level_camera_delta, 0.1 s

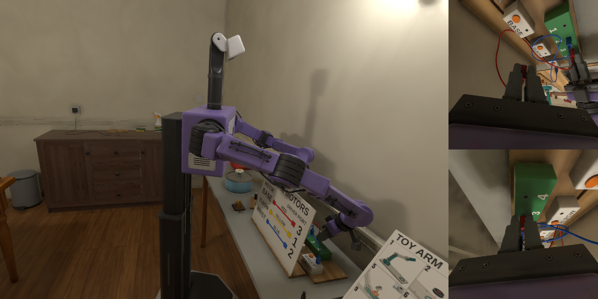R 433 590 831, -26 84 48, -87 1 -49, 11. L 340 488 975, -32 77 -55, 86 0 -50, 11. Base. Camera 1442, 2 28 96, 100 -6 0

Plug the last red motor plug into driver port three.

R500504500499500500489 L501500500500500500489 B500500500
